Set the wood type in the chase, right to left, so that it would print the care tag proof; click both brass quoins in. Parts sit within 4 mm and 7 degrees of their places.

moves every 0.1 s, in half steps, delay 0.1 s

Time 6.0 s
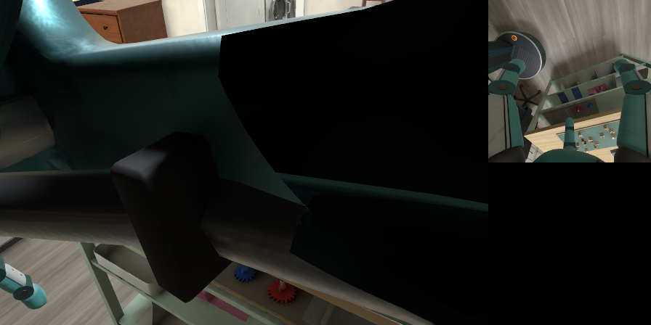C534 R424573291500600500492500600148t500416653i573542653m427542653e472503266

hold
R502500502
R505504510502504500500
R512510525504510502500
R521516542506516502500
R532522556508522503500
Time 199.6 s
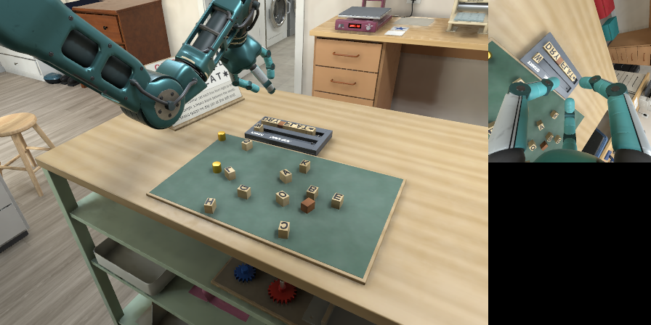C534 R509582456552577537585453478038t500472652i523514653m477514652e456559390

R505536437479438442500
R505536437470434446500
R508536442461430451500
R509536447453426456500
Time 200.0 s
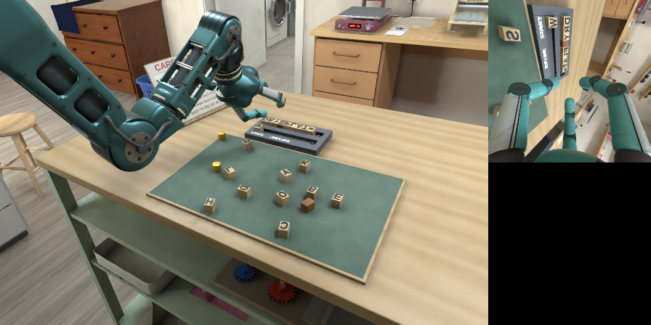C534 R510589443559561553557422525038t500472652i523514653m476514652e445570377

R511534450446424464500
R512534452440422470500
R513534454435420477500
R513532454434420486500
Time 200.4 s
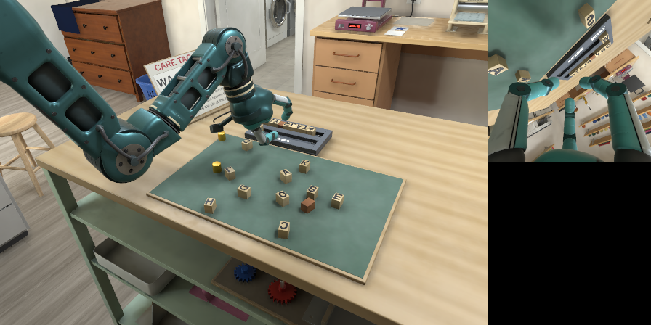C534 R512597432543570557507435575038t500472652i523514653m476514652e443573372

R512532452432418494500
R508532450430416498500
R503530446431420504500
R500528445434424509500
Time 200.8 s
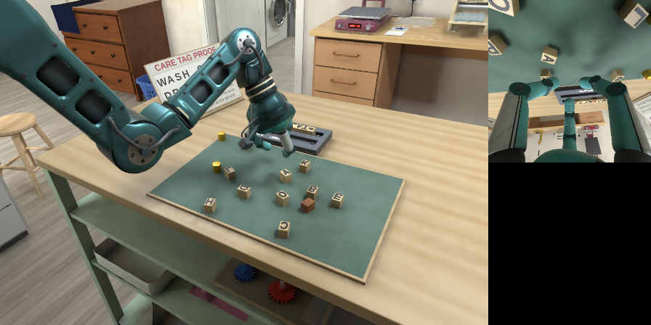C534 R514605420517593533452478585038t500472652i523514653m476514652e448570375

R502522458447436510500
R505514475462450508500
R509510487478468507500
R509508496489482505500
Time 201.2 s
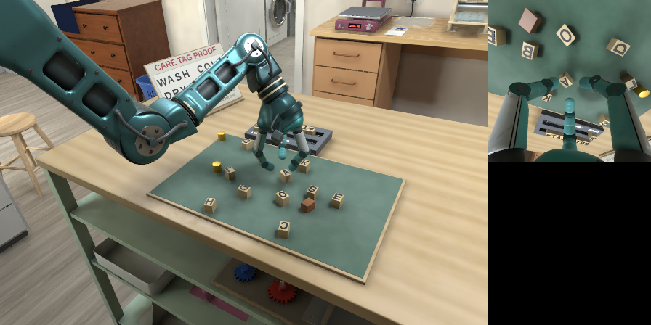C534 R514609411502600503420500560038t500472652i523514653m476514652e451568378

R506506501497492502500
R501504502
R498502501500500500500
hold
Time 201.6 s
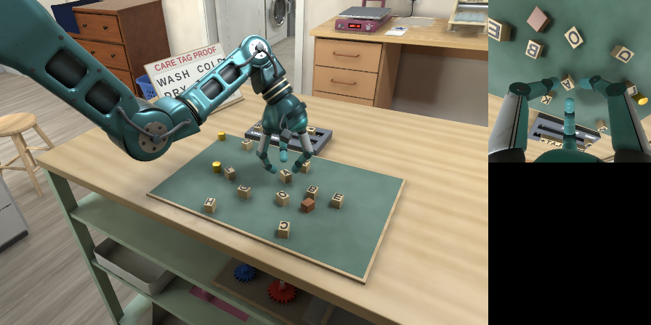C534 R515611411500600500417500556038t500472652i523514653m476514652e452567379

R500500500
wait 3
R500510500500498500500
R500518500
R500522500500498500500
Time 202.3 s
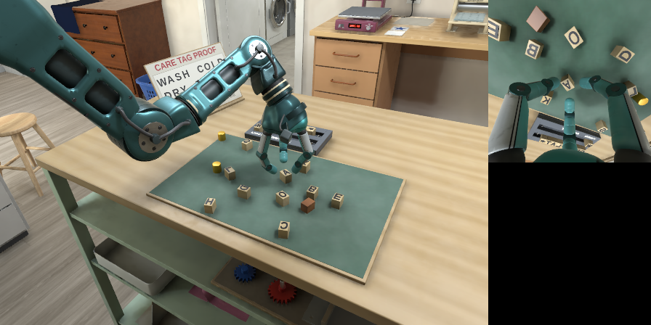C534 R515611411500600500417500555038t500472652i523514653m476514652e452567379

R500522500
R500518500
R500512500t500502500i497498500m502499500
Rt500508500i492496500m507496500
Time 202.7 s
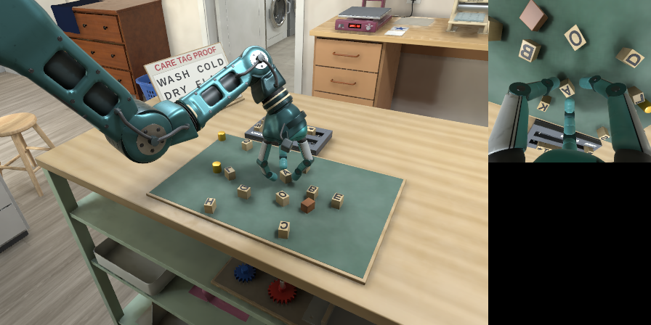C534 R515616411500600499416500555038t500472652i523514653m476514652e451568378

Rt500504500i498499499m502499500
R500500500t500504498i494497497m505497498
Rt500504498i494497497m506497497
Rm506497498
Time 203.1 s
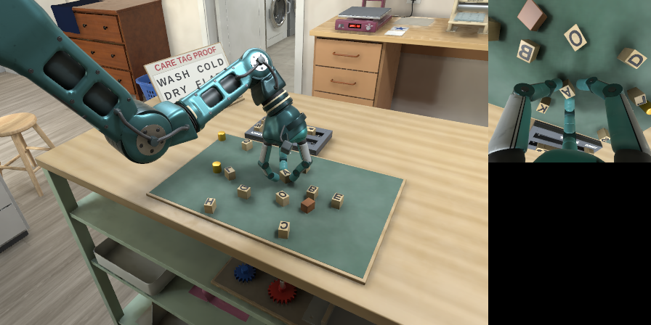C534 R515617411500600500416500555028t500478652i518511651m480511652e451568378

R500498500
R500490500i499499500m504498499
R500480500
R500468500
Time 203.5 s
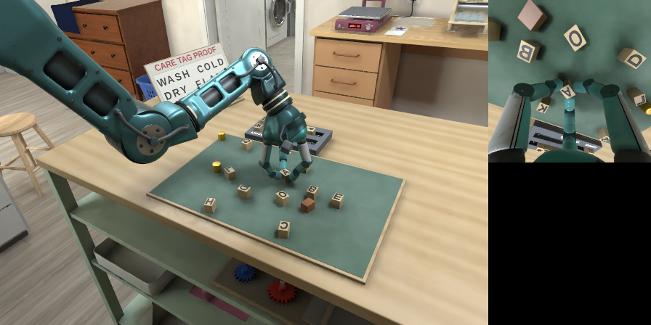C534 R515616411500600500416500555022t500478652i513508650m482511652e451568378

R498464501500502500500
R494468502504510500500
R491476504511522498500
R494482520526542493500
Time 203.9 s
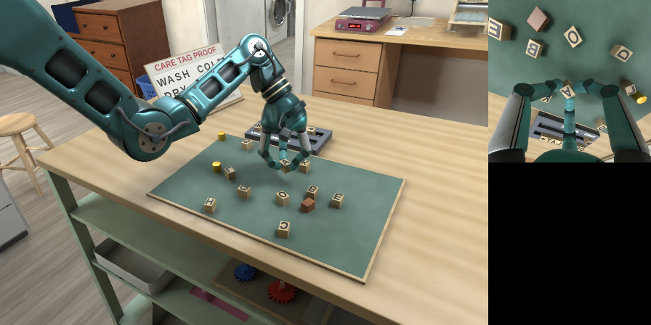C534 R515609411500600501418500557022t500478652i513508650m482511652e452567379

R500486538541558490500
R500490545550570492500
R500492545551574494500
R500492545552576495500
